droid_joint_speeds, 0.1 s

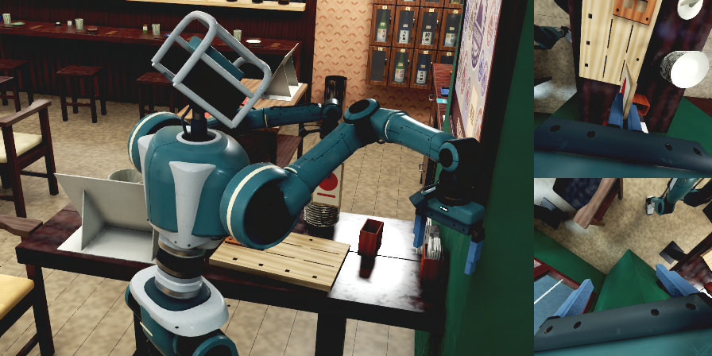R joints 116 -3 78 106 61 94 73, 257 -524 1202, 0 0 -100, 0 100 0, 110. L joints 85 19 -75 64 80 -99 -15, 579 118 1058, 1 0 -100, 85 52 1, 3. Torso joints 462. Base. Camera -639 -1062 1800, 58 70 -41, 78 -63 3

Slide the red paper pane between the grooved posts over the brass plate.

[0.00, 0.00, 0.00, 0.00, 0.00, 0.00, 0.00, 0.00, -0.01, 0.65, 0.18, 0.70, 0.15, -0.24, 0.09, 1.00, 0.000, 0.000, 0.000, 0.00]
